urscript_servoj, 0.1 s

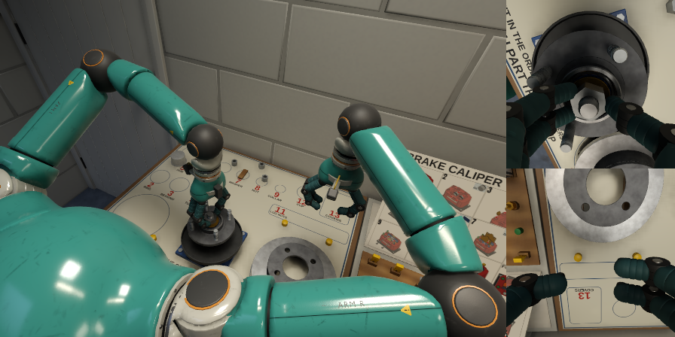R joints 109 99 -55 114 113 -105 -45, 419 -340 210, -1 0 -100, -1 100 0, 37, tips 0 -28 130, 12 26 131, -12 26 131. L joints 144 33 -87 111 -65 75 85, 327 -72 135, 0 1 -100, 94 -33 -1, 23, tips 0 20 145, 12 -20 146, -12 -20 146. Torso joints 372. Base. Camera -42 -337 710, 68 29 -67, 43 -90 5
servoj([1.8958, 1.7297, -0.9595, 1.9855, 1.9706, -1.8350, -0.7825]) # right
rq_move(180) # right
set_thumb([0.000, -0.028, 0.130]) # right
set_index([0.012, 0.026, 0.131]) # right
set_middle([-0.012, 0.026, 0.131]) # right
servoj([2.5210, 0.5820, -1.5215, 1.9435, -1.1269, 1.3168, 1.4773]) # left
rq_move(208) # left
set_thumb([0.000, 0.020, 0.145]) # left
set_index([0.012, -0.020, 0.146]) # left
set_middle([-0.012, -0.020, 0.146]) # left
set_torso([0.372])
set_base([0.000, 0.000, 0.0000])

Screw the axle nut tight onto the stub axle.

servoj([1.8925, 1.7304, -0.9615, 1.9862, 1.9694, -1.8315, -0.7841]) # right
rq_move(179) # right
set_index([0.012, 0.027, 0.131]) # right
set_middle([-0.012, 0.027, 0.131]) # right
servoj([2.4598, 0.5695, -1.4573, 1.9403, -1.1755, 1.3762, 0.9950]) # left
rq_move(238) # left
set_thumb([0.000, 0.008, 0.141]) # left
set_index([0.012, -0.010, 0.143]) # left
set_middle([-0.012, -0.009, 0.143]) # left
set_torso([0.373])
